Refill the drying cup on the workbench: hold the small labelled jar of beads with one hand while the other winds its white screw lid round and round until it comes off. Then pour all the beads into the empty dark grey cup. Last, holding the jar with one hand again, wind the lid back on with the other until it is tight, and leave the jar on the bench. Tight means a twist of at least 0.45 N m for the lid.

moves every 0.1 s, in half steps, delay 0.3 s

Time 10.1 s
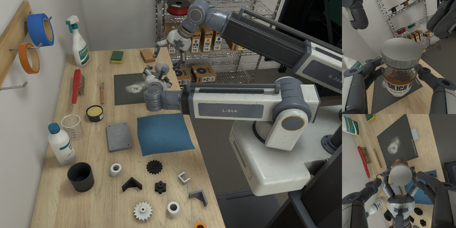C545 R502638467457589516589544489076t500453646i512546647m488546647e552589449 L493657469502526597588545486063t500542645i512462646m488462646e517637405

R498528498
R492536502
R489534504t500504500i500496500m500496500
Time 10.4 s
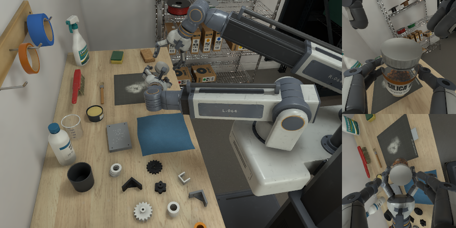C545 R502638467457589516589544489076t500453646i512546647m488546647e552589449 L493657469502526597588545486063t500542645i512462646m488462646e517637405

R491524504
R494514501t500504500i500495500m500495500
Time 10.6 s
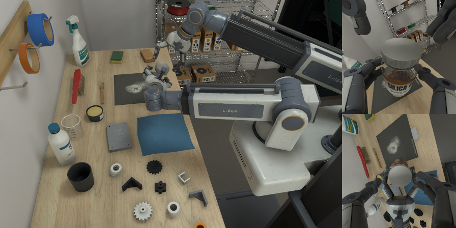C545 R502641467457589516589544489076t500453646i512546647m488546647e551591449 L493657469502526597588545486063t500542645i512462646m488462646e517637405

R500504500t500504500i500495500m500495500
Rt500504500i500495500m500495500
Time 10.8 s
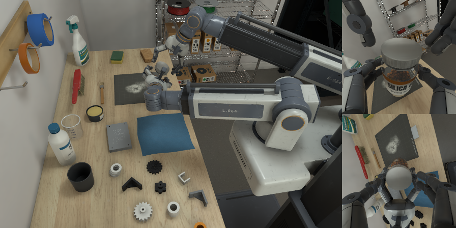C545 R500646467457589516589544489073t500455646i512545647m488545647e549595449 L493657469502526596588544486063t500542645i512462646m488462646e517637405

Rt500504500i500495500m500495500
Rt500505500i500495500m500495500
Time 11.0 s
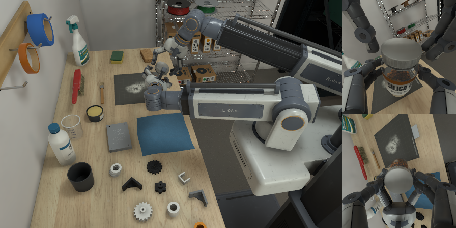C545 R500647467457589516589544489068t500457646i512542647m488542647e549596449 L493657469502526596588545486063t500542645i512462646m488462646e517637405

Rt500505500i500495500m500495500
Rt500501500i500495500m500495500
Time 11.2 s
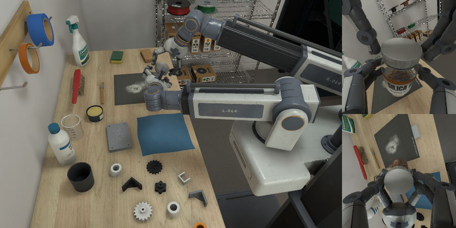C545 R500647467457589516589544489062t500460646i512539647m488539647e549596449 L493657469502526597588545486063t500542645i512462646m488462646e517637405

Ri500495500m500495500
Rt500506498i500496499m500496499
